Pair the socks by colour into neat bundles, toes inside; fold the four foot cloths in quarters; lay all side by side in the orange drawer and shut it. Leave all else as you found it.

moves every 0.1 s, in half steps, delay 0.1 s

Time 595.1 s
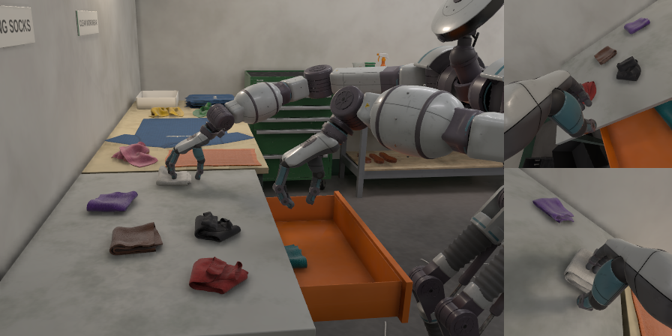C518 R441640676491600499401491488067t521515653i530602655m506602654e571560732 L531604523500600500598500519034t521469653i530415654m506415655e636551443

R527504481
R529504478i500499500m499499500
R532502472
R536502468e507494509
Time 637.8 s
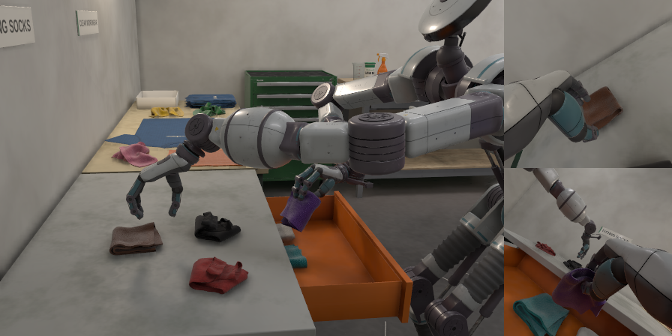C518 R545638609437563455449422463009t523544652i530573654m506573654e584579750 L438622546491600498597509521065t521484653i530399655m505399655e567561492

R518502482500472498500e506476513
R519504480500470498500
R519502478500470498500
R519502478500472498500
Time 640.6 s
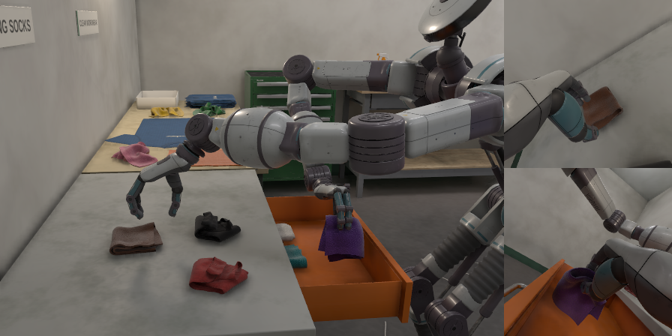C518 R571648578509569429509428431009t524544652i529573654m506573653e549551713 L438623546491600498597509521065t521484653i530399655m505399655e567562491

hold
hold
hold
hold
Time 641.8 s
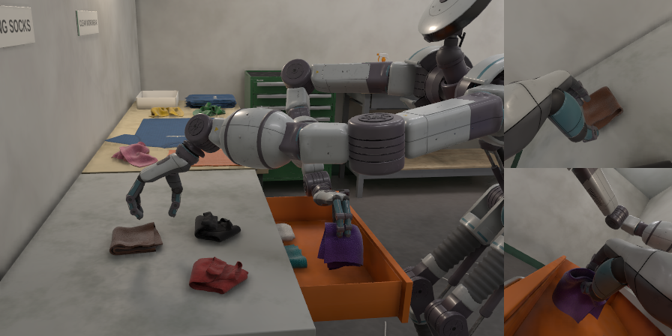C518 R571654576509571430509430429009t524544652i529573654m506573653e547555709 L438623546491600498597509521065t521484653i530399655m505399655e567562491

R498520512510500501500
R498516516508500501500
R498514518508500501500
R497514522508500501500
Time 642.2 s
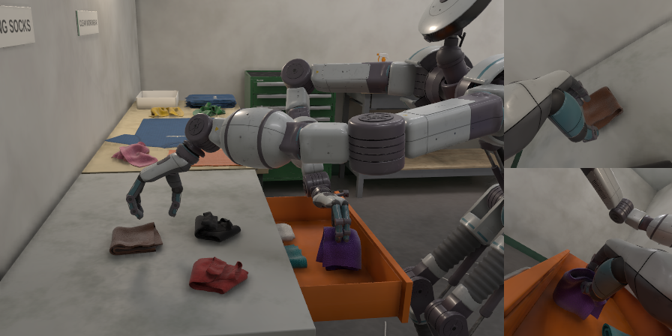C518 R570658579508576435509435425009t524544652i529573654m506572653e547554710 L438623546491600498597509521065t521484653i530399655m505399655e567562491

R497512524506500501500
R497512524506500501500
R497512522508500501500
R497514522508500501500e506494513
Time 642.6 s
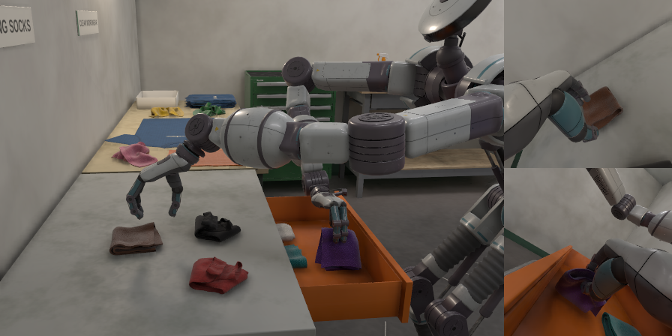C518 R569661584508579439509438422009t524543652i529572654m506572653e548552712 L438622546491600498597509521065t521484653i530399655m505399655e567562491

R497514520508500503500e510500519
R497514520510500503500e510502517
R499514520510500501500e507498511
R499514520510500501500e508498515
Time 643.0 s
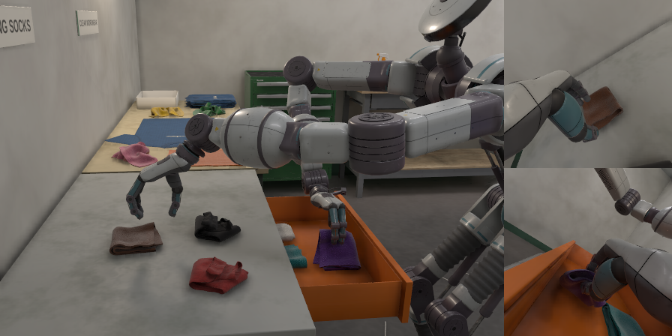C518 R569664589506583444510444418009t524543652i529572654m506572653e550552715 L438623546491600498597509521065t521484653i530399655m505399655e567562491

R498514518510500501500e508502513
R498516518510500501500
R498516518510500501500
R498518518510500501500i500494499e503498506
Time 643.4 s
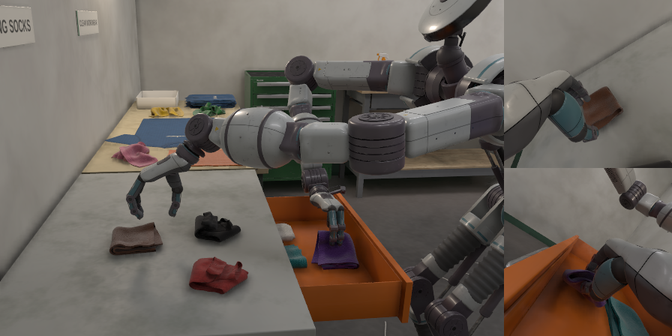C518 R569668593505586450510449414009t524543652i529572654m506572653e551552717 L438622546491600498597509521065t521484653i530399655m505399655e567561492

R498518516512500502500e503498506
R498518516512500502500e503502504
R498516516512498502500t499509498m500498500e503498506
R498518518512498500500e502498500
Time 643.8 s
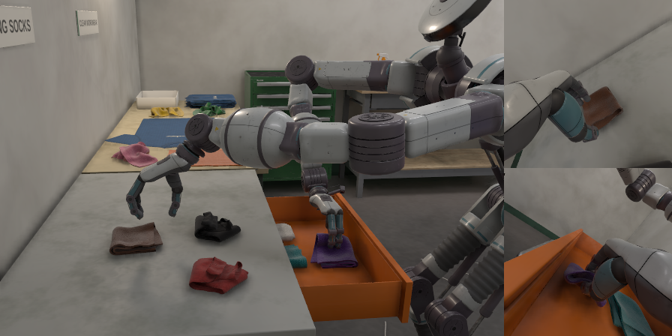C518 R568672597504590457511457411009t524542652i529571654m506572653e552552719 L438622546491600498597509521065t521484653i530399655m505399655e567562491

R496516516512500500500i500494498e500496500
R499512510508500501500t499510497m501497499e500498500
hold
R500500500
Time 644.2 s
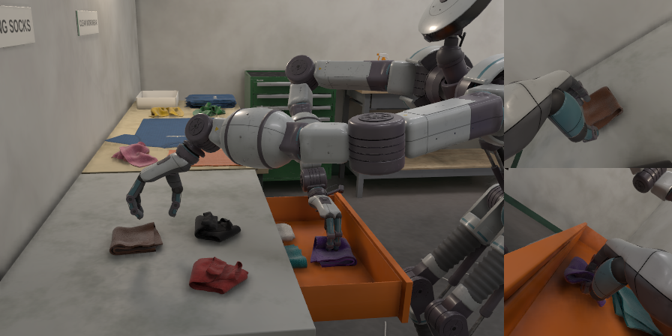C518 R568675600504593463511463408008t524542653i529571654m506571653e552551719 L438622546491600498597509521065t521484653i530399655m505399655e567561492

Rm500498500
hold
hold
Ri500493498
R500500502t499511497m500498499
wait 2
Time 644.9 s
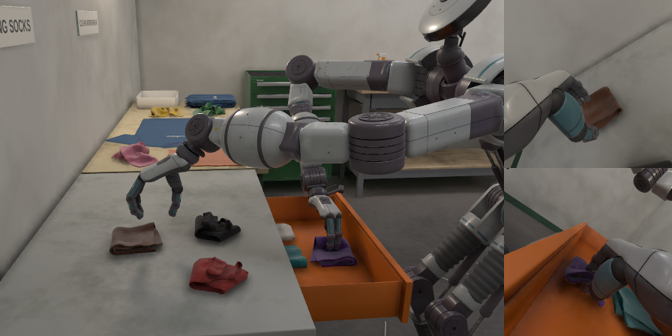C518 R568675600504593463511463408008t524542653i529571654m506571653e552551719 L438622546491600498597509521065t521484653i530399655m505399655e567561492

hold
R500502500502500500500t499510497i500494498
hold
R500502500502500500500t498507498i500497499m500499500
Rt498502500i500501500m500502501
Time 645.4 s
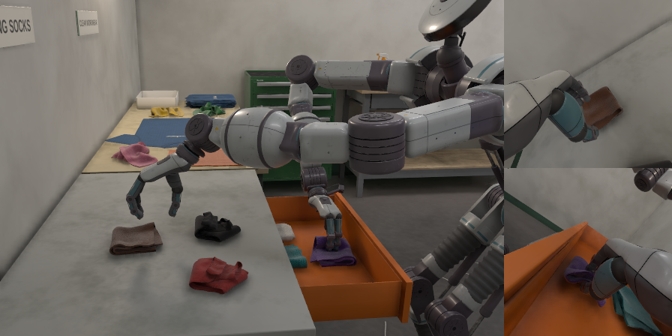C518 R568675600504593464511464408008t524542653i530571654m506571653e552551719 L438622546491600498597509521065t521484653i530399655m505399655e567561492

R500502500504500501500t498496500i500507500m500507501
R500502500506500501500t498499500i500504500m500504501
R500500500t498496499i500506500m500507500
R500498502504500501500t498498500m500504501
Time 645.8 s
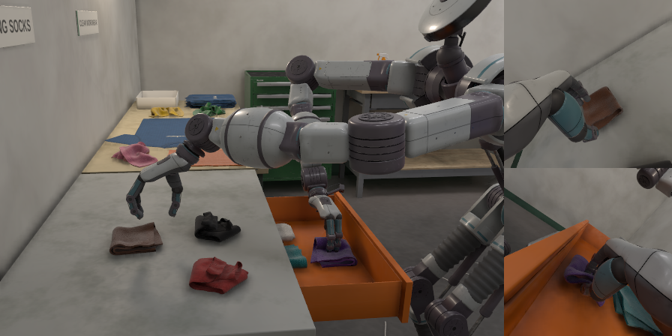C518 R568675600504594466511466407017t522539653i530577654m506576654e552552719 L438622546491600498597509521065t521484653i530399655m505399655e567561492

R499498504506500501500t498495500i500507500m500507500
R499500506506500501500t500498500i500502500
R499500506506500501500t501496500i500504500m500507500
R499498508506500501500t501498500i500501500m500501500
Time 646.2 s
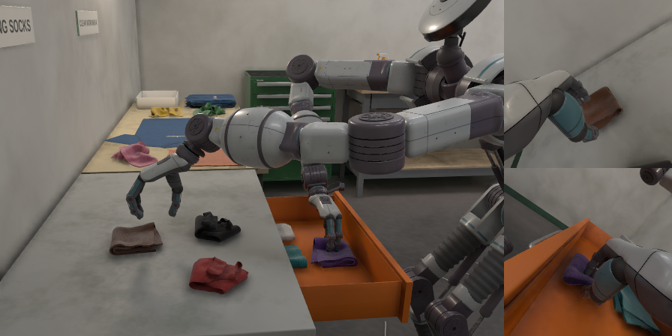C518 R567675601503595470512470405027t521535653i530582654m506583654e553551721 L438622546491600498597509521065t521484653i530399655m505399655e567561492

R499498510506500501500t500495500i500504500m500503500
R499500510506500501500t500498500i500502500m500499500
R498500512506500499500t500495500i500505500m500504500
R498498514506500499500t500498500i500501500m500501500
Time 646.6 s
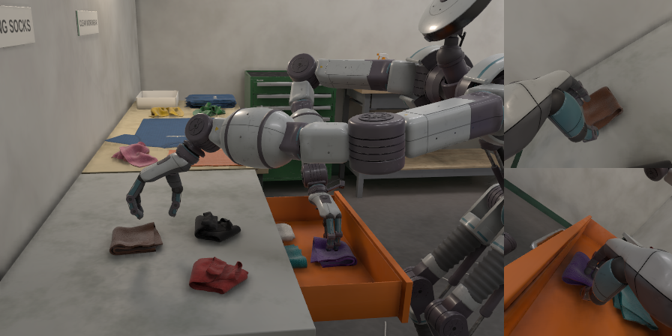C518 R567675604503597475511474404034t521531653i530586654m506585655e553549721 L438622546491600498597509521065t521484653i530399655m505399655e567561492

R498498516506500501500t500495500i500504500m500504500
R498498518506500501500t500498500i500501500m500501500
R498498518506500501500t500495500i500504500m500504500
R498496516508500501500t500499500i500501500m500501500
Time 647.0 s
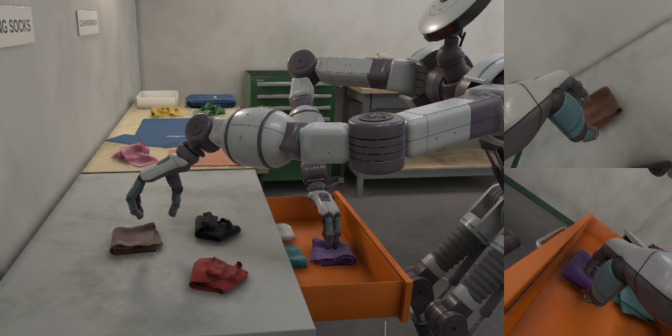C518 R567675608503598479512479403041t521527653i530589654m506589655e554546722 L438622546491600498597509521065t521484653i530399655m505399655e567561492

R498496514508500501500t500496500i500504500m500504500
R499494510506500501500t500499500i500501500m500501500
R499490506506500501500t500495500i500504500m500504500
R499484504508498501500t500499500i500501500m500501500
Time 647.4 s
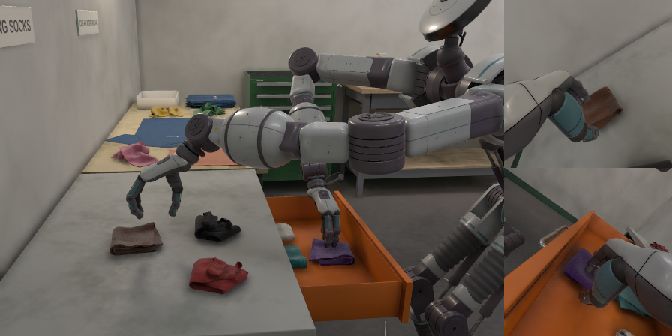C518 R566673610502599484512483402048t521524653i530592654m506592655e555544724 L438622546491600498597509521065t521484653i530399655m505399655e567561492

R500478502508498501500t500496500i500504500m500504500
R500470498506500501500t501499500i500501500m500501500e512490518
R500466500506500501500t501495500i500504500m500504500e517498522
R499462504504502501500t500499500i500501500m500501500e519490525
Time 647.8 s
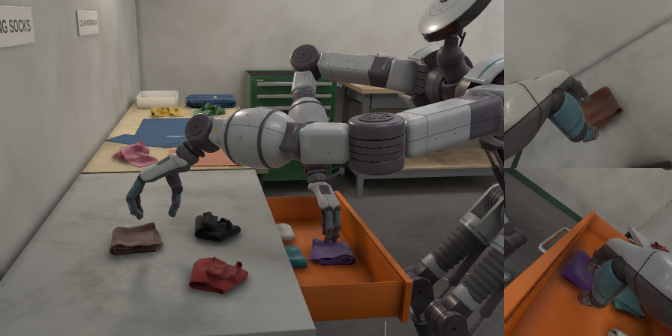C518 R566667611501599489512489401054t521521653i530595654m506595655e557542727 L438623546491600498597509521065t521484653i530399655m505399655e567562491

R495454507502504500500t500496500i500504500m500504500e529492538
R490450513500508498500e543502556
R481440522496516497500i500502500e565512577
R474434531496522499500e581524587
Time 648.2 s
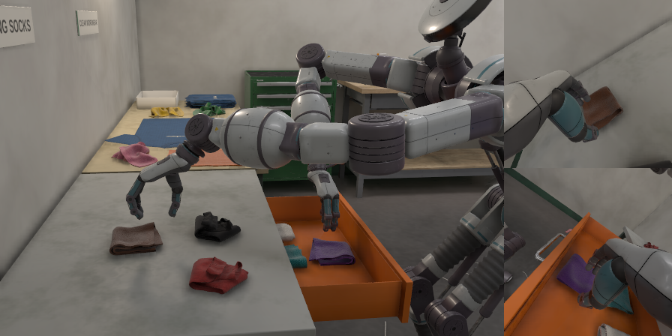C518 R564656613501599489506489401061t521518653i530598654m506599655e567542739 L438623546491600498597509521065t521484653i530399655m505399655e567562491

R469430538496526501500i500501500e595536591
R465432540498528502500e594542581
R472452531498522500500e569530556
R482472518498514500500e539514527
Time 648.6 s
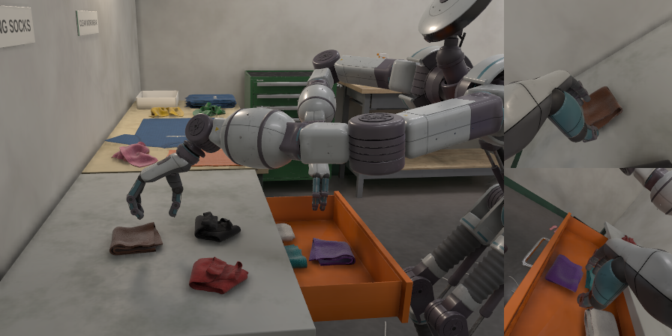C518 R557643621498599487487487402062t521517653i530599654m506599655e585549755 L438622547491600498597510521065t521484653i530399655m505399655e567562491

R489484509498508500500e524514515
R489486509500508500500e524518517
R489486511500508500500e526524518
R489484511500508500500e532544518
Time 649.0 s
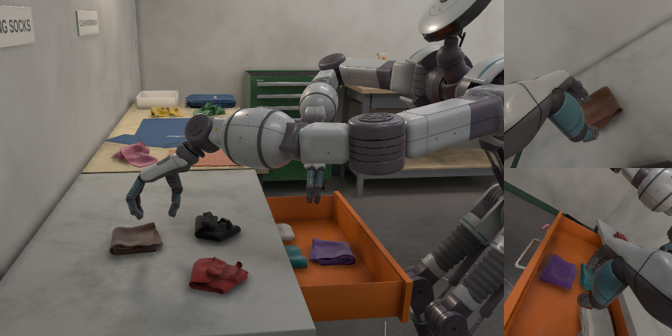C518 R555639623498599487481486403062t521517653i530599654m506599655e591553759 L438623546491600498597509521065t521484653i530399655m505399655e567562491

R488484513500508500500t500499500e538552521
R490488513500506500500e536550519
R491488509498506502500e531546510
R491492509500506502500e529546510
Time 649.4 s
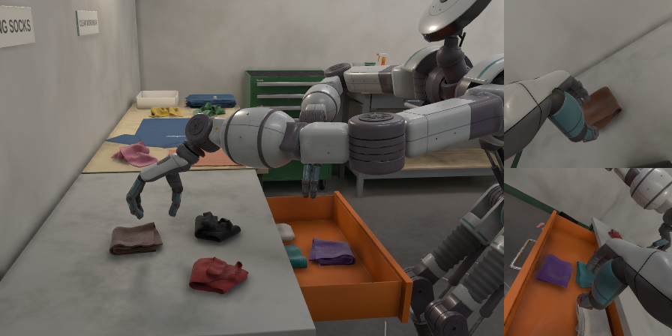C518 R552636626497599486476486404062t521517653i530599654m506599655e598563762 L438622546491600498597509521065t521484653i530399655m505399655e567562491

R491490509500506500500e525542507
R491490509500506500500e526544505
R491490509500506500500e526548503
R491490509500506500500e524548501
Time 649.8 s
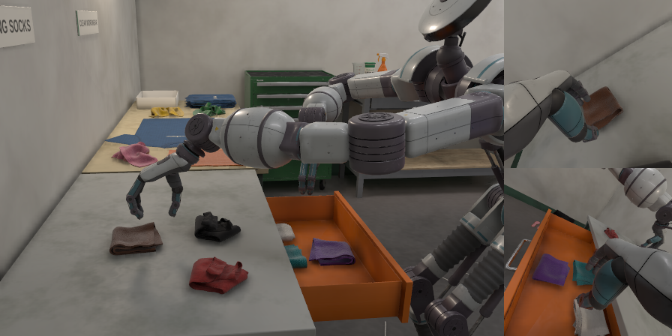C518 R550634628496599487472486405062t521517653i530599654m506599655e603573763 L438622546491600498597509521065t521484653i530399655m505399655e567561491

R489490509500506502500e524548499
R489490511500506502500e525552495
R488488513500506500500e527560493
R486486514500508500500e528564490
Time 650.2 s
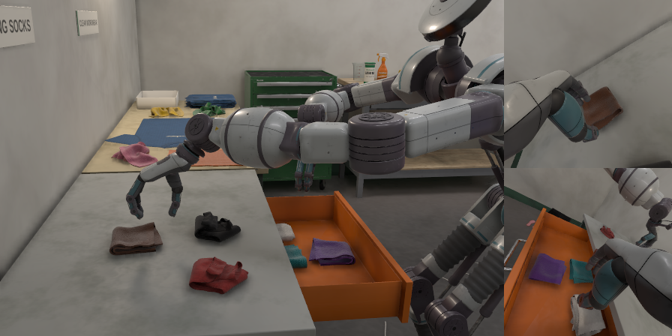C518 R548632630496599487468486406062t521517653i530599654m506599655e609585763 L438623546491600498597509521065t521484653i530399655m505399655e567562491

R484486514500510502500e528564488
R484486514502508502500e524568483
R484486514502508500500e521570479
R475480521500512500500i500501500m500501500e525590465
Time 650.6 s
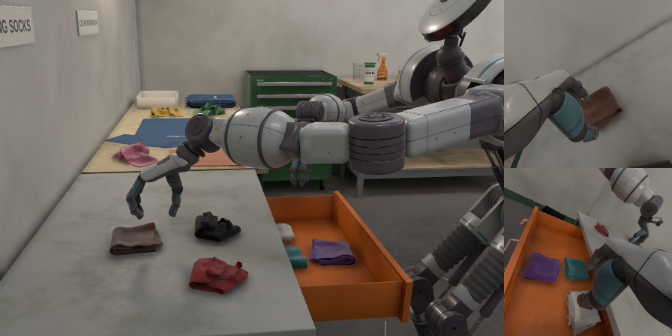C518 R545628633495599487462486409062t521516653i530599654m506599655e614599759 L438622546491600498597509521065t521484653i530399655m505399655e567561491

R464472532500518500500e528622439
R454466542502524500500e521638416
R449464548502526500500e507628402
R447464548502526500500t500499500e491608400
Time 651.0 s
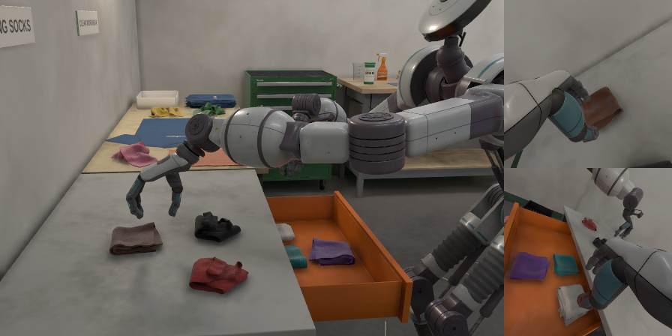C518 R536622642493599487448485416063t521516653i530600654m506600655e620625744 L438622546491600498597509521065t521484653i530399655m505399655e567562491

R443466549502526500500e476584404
R441468551504526501500e465562411
R439470550504526501500e458544420
R435470552504528503500t500499500i500501500m500501500e455530431
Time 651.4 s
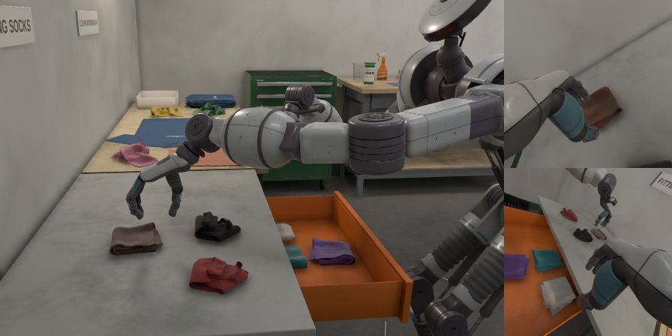C518 R523615654491599489432486428064t521516653i530600654m506600655e615640725 L438622546491600498597510521065t521484653i530399655m505399655e567561492

R432472554502528502500e453518443
R430474555502528500500e452508451
R428478557504528501500e453502458
R441484547504522503500e462498469
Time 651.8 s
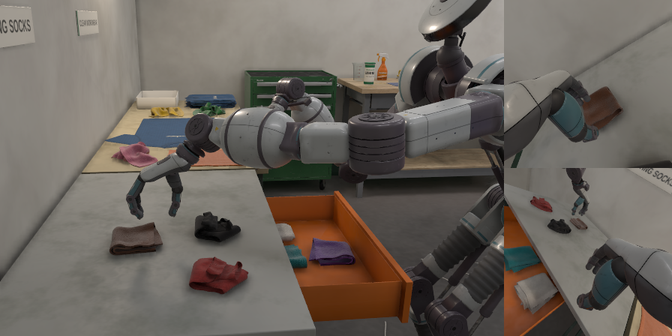C518 R509611667490599491419486444065t521515653i530601654m506601655e605643714 L438622546491600498597510521065t521484653i530399655m505399655e567561492

R469490522
R490494503
hold
hold
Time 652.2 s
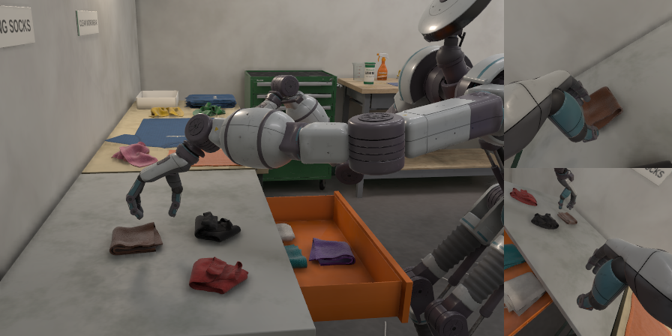C518 R505610670488599492416486447065t521515653i530601654m506601655e603643712 L438622546491600498597509521065t521484653i530399655m505399655e567562492

hold
hold
R498498498
hold
hold
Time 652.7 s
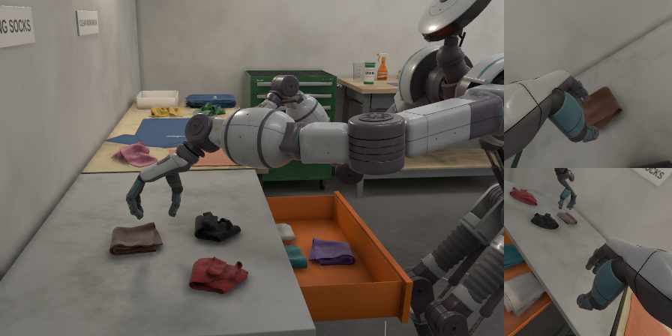C518 R505609669488599493416486447065t521515653i530601654m506601655e603643712 L438622546491600498597509521065t521484653i530399655m505399655e567562491

hold
L489522507
L480544516500498500500
L477554519
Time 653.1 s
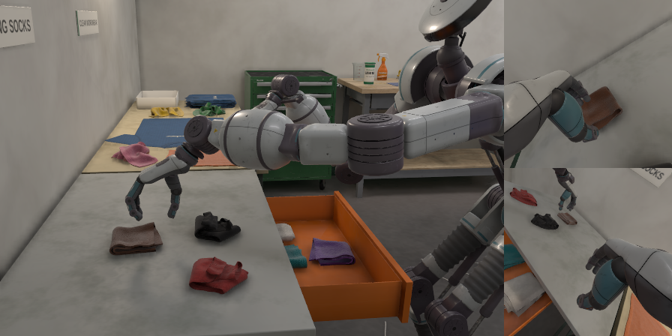C518 R505609669488599493416486447065t521515653i530601654m506601655e603643712 L436627548491600498597509522065t521484653i530399655m505399655e565564495

L478544515e484514532
L487536510e489512523
L493528505500498502500
L498526502
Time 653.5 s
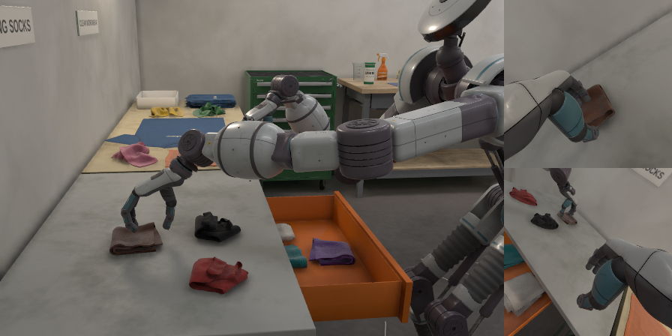C518 R505609669488599493416486447065t521515653i530601654m506601655e603643712 L433635550491600498597509523065t521484653i530399655m505399655e563568500

L500522500
L500520500
L500516500
L500512500
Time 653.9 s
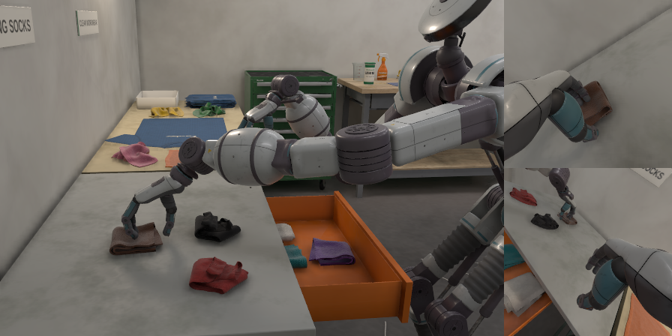C518 R505609669488599493416486447065t521515653i530601654m506601655e603643712 L432640550491600498597510523065t521484653i530399655m505399654e563570501

L500508498
L500506500
Li500499500
hold
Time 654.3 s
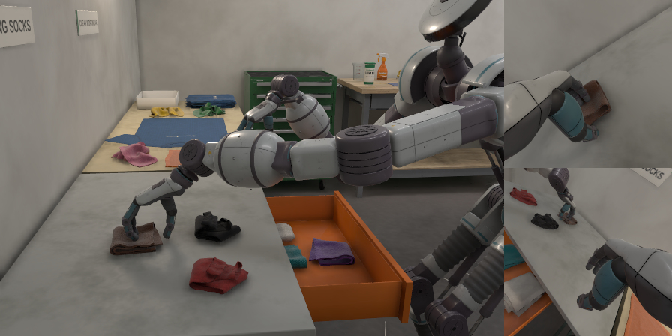C518 R505609669488599493416486447065t521515653i530601654m506601655e603643712 L432641550490599498597510523065t521485653i530399654m506399654e563571501

Lm501500500
hold
L499502508
L498502518i499499500
L497502526
L496502530
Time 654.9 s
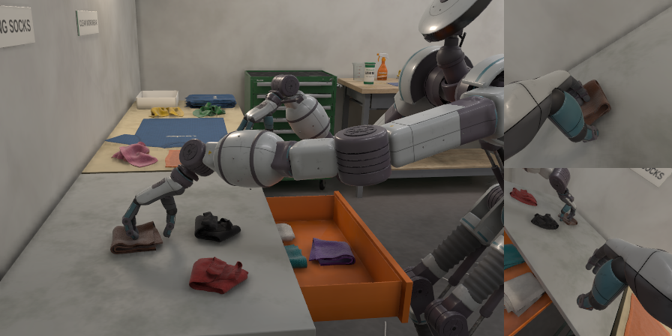C518 R505609669488599493416486447065t521515653i530601654m506601655e603643712 L432641553490600498597510523066t521485653i529398654m506399654e562571503

L496502534e487492524
L497502538498502500500e489494525
L498500546i501500500e488500529
L499504552500504498500m499500500e488504531
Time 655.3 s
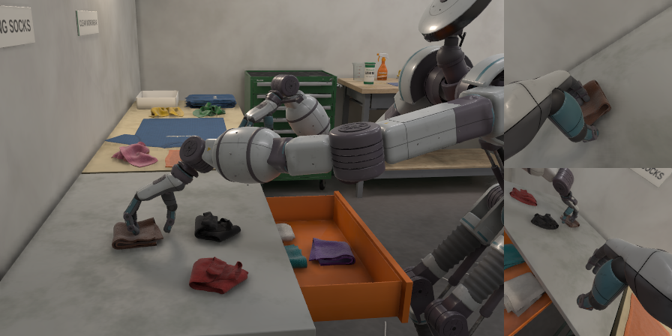C518 R505609669488599493416486447065t521515653i530601654m506601655e603643712 L432641562490599497597510522066t521485653i529398654m506399654e560571508

L499502552e488502531
L501502555500504500500i500501500e490500529
L501502555500504500500
L501502553500504500500
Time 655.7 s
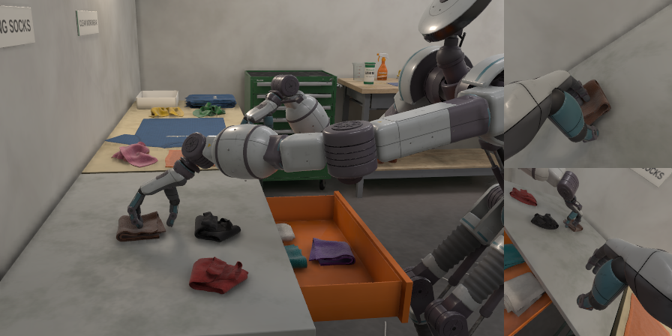C518 R505609669488599493416486447065t521515653i530601654m506601655e603643712 L432640573490599498598510519066t521485653i530399654m505399654e557571515

L503504551500504498500
L508502549500504498500m501500500
L512502550502504500500
L516502548502504500500e496498514
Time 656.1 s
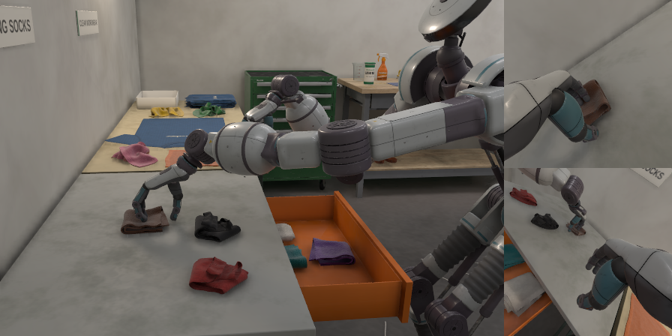C518 R505609669488599493416486447065t521515653i530601654m506601655e603643712 L433641584490600498598510517066t521485653i530399654m506398654e556572520

L522502549500506500500i501501501
L526500550
L532504545500504498500
L534502537500504498500i500501500
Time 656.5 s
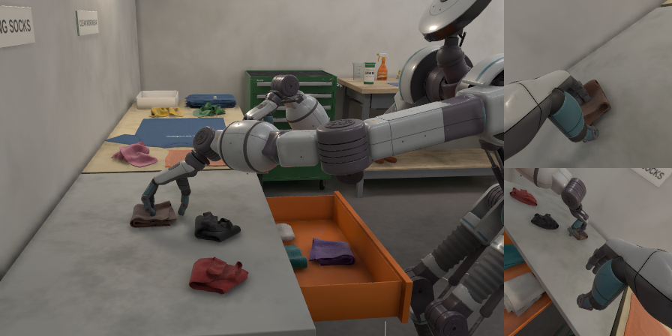C518 R505609669488599493416486447065t521515653i530601654m506601655e603643712 L439641594490599498599510514066t521485653i530399655m506398654e555572522

L537502525m500501501
L540502519e504496482
L543502514e505496480
L547502512e507498477
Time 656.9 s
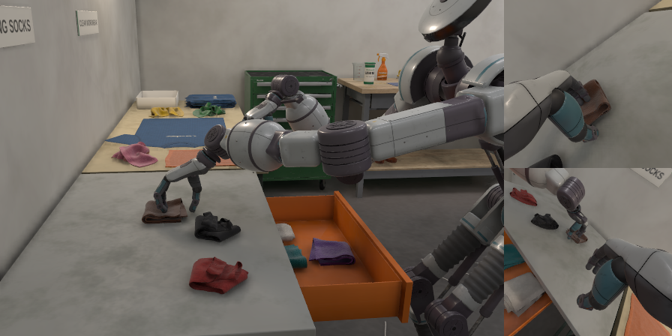C518 R505609669488599493416486447065t521515653i530601654m506601655e603643712 L447641599490599498599510513066t521485653i530399655m506398655e556572518

L551502511i499501499e510502473
L555502509e510502473
L557502510m499501499e509502475
L558502508e509502475
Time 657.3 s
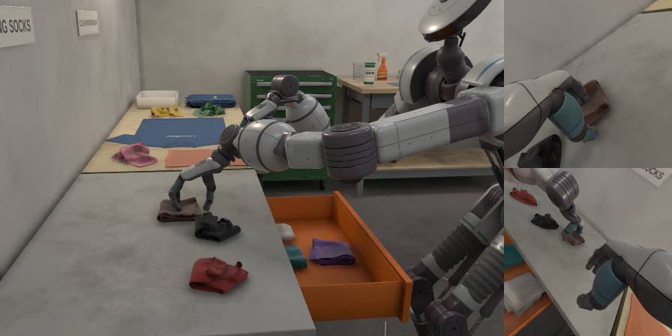C518 R505609669488599493416486447065t521515653i530601654m506601655e603643712 L459640602490599499599511513065t521485653i529399654m506399655e558572513

L556504507e509502477
L554502507e509502479
L552502507e509502479
L552502505i501500500m501500500e509502481
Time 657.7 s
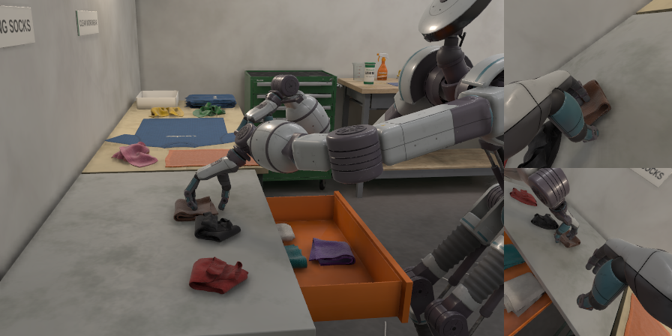C518 R505609669488599493416486447065t521515653i530601654m506601655e603643712 L470641604490599499599510513065t521485653i529399654m505399654e560573508

L550502505e509502481
L550502505500500498500e508502483
L552502505e508504483
L550500505e508502485
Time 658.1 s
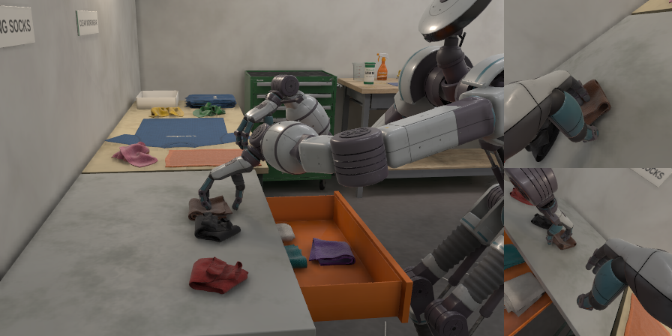C518 R505609669488599493416486447065t521515653i530601654m506601655e603643712 L481641605490599499599510512066t521485653i530398654m506398654e562573504

L548502502e508504487
L548502502e508504485
L550504503e506502489
L548502502
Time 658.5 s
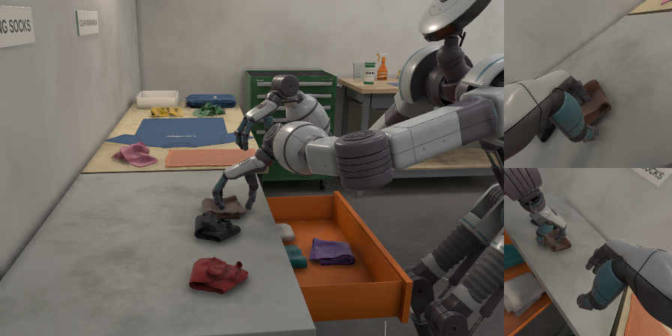C518 R505609669488599493416486447065t521515653i530601654m506601655e603643712 L492641605490599499599510512066t521485653i530398654m506398654e564574501

L546500502i499501501
L544502502
L528502500m499501501
hold
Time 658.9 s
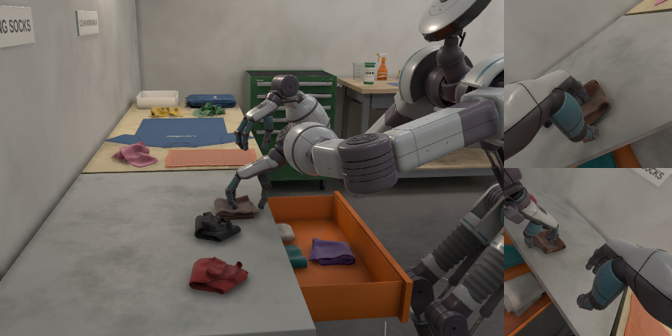C518 R505609669488599493416486447065t521515653i530601654m506601655e603643712 L501641606490599499599510512066t521485653i529399655m506398654e565575499

L500502500
hold
L502502500i500501499
L516502502
